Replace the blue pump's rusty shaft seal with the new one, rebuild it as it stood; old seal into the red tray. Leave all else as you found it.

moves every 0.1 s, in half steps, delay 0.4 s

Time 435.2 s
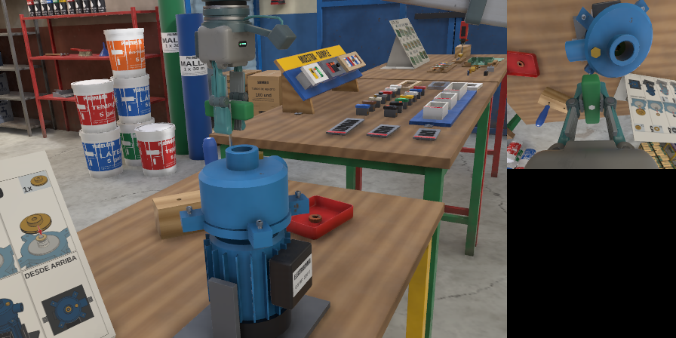C518 R485536422496600499427497432020e509484413

R498510501498654501500
R498510501498654501500
R498510501498652501500
R498510501500652500500
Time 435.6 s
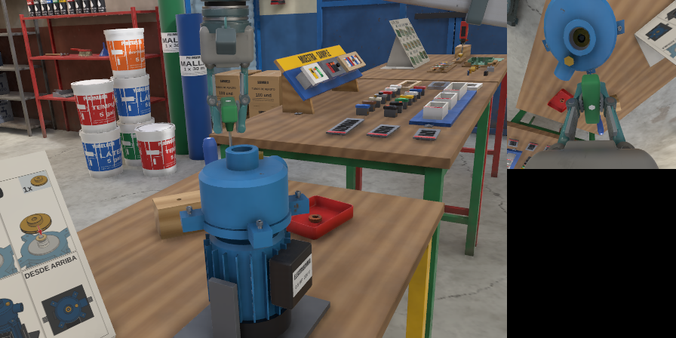C518 R485536422497600502401497513020e509484411

R498510501500650500500
R498510501500638500500
R498510501500618500500
R500510500500580500500
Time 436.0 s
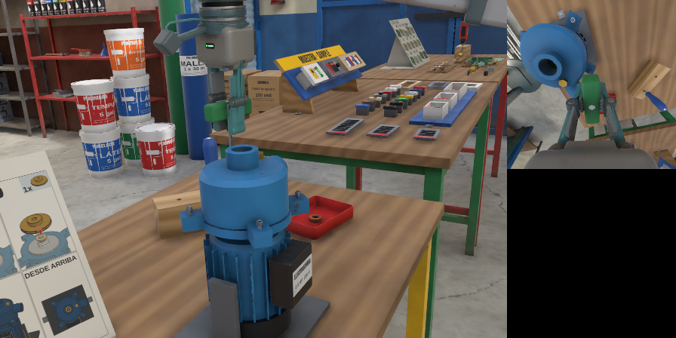C518 R484536422499600504447496585020e507484411

hold
hold
hold
hold
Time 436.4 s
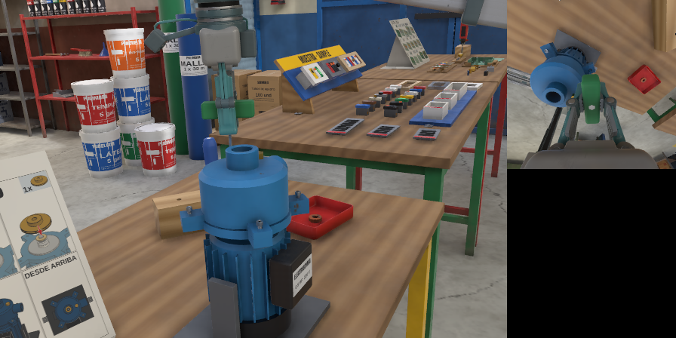C518 R484536422502600503514496599020e506484411

hold
R498502501
R498496501
R500488500
R500482500500496500500
